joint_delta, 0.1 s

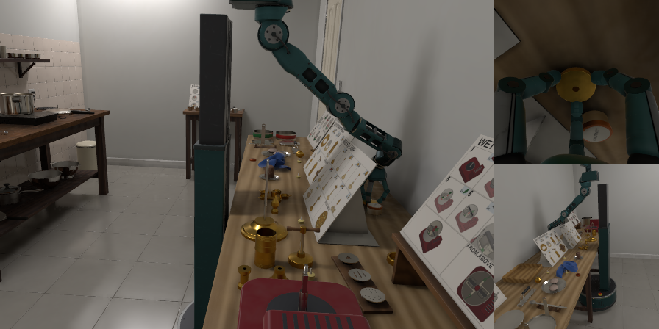R joints -2 42 19 33 -85 50, 513 73 18, 0 -1 -100, 53 -85 1, 48, tips 0 -33 152, 27 15 151, -29 17 152. Torso joints 798. Base. Camera 70 -1359 535, -4 96 -26, 100 6 4

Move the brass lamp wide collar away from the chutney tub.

R500509478501511493485t500526489i471483484m531482483 T504 B500500500
